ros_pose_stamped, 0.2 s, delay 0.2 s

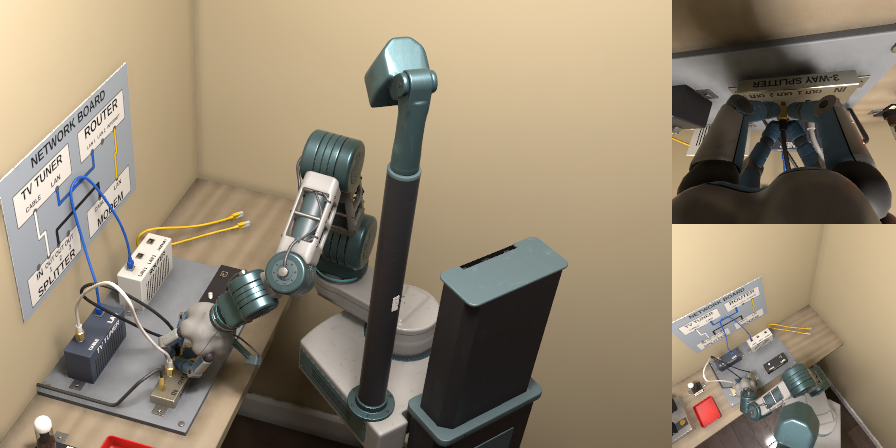R 207 425 65, 49 33 -81, 9 90 42, 17, tips 0 -20 157, 19 0 156, 0 17 156, -18 0 157. Base. Camera -910 912 1312, 64 -47 -61, -55 -83 7
pose: {position: {x: 0.2074, y: 0.4250, z: 0.0653}, orientation: {x: 0.097, y: 0.946, z: 0.198, w: 0.238}}
gripper: {position: 0.0175}
thumb: {thumb_x: 0.0000, thumb_y: -0.0196, thumb_z: 0.1567}
index: {index_x: 0.0185, index_y: 0.0000, index_z: 0.1564}
middle: {middle_x: 0.0000, middle_y: 0.0169, middle_z: 0.1560}
ring: {ring_x: -0.0181, ring_y: 0.0000, ring_z: 0.1567}
base: {forward: 0.0000, left: 0.0000, turn_left: 0.000}

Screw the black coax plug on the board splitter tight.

pose: {position: {x: 0.2107, y: 0.4233, z: 0.0668}, orientation: {x: -0.241, y: 0.922, z: 0.262, w: 0.154}}
gripper: {position: 0.0314}
thumb: {thumb_x: 0.0000, thumb_y: -0.0230, thumb_z: 0.1578}
index: {index_x: 0.0240, index_y: 0.0000, index_z: 0.1573}
middle: {middle_x: 0.0000, middle_y: 0.0269, middle_z: 0.1579}
ring: {ring_x: -0.0236, ring_y: 0.0000, ring_z: 0.1577}
base: {forward: 0.0001, left: 0.0000, turn_left: 0.000}
